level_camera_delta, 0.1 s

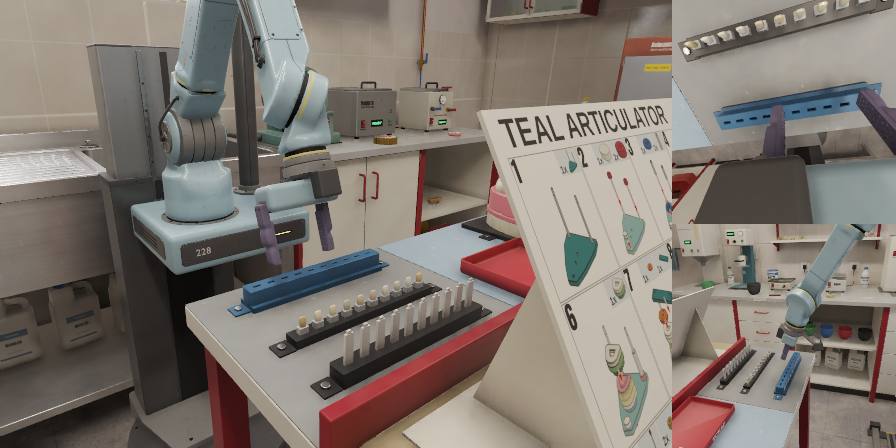R -16 212 560, 20 95 -25, -79 0 -61, 72. Base. Camera 283, 0 32 95, 100 -1 0

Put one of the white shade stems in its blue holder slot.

R523507460496501497500
